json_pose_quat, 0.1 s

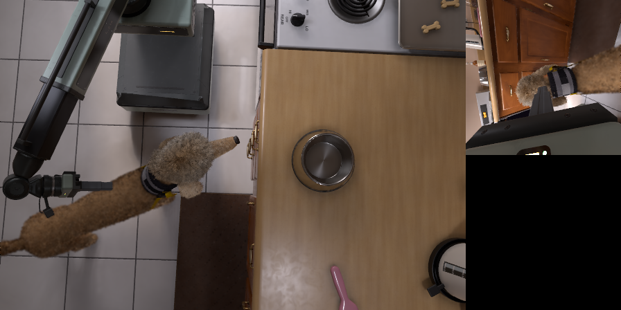R 702 -25 804, -5 83 -56, 28 -53 -80, 0. Camera 690 382 1925, -10 0 -100, -5 100 1
{"arm": {"position": [0.702, -0.025, 0.804], "rotation": [0.466, -0.873, -0.136, -0.047], "gripper": 0.000}}

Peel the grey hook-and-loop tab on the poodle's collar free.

{"arm": {"position": [0.702, -0.025, 0.778], "rotation": [0.473, -0.869, -0.136, -0.047]}}
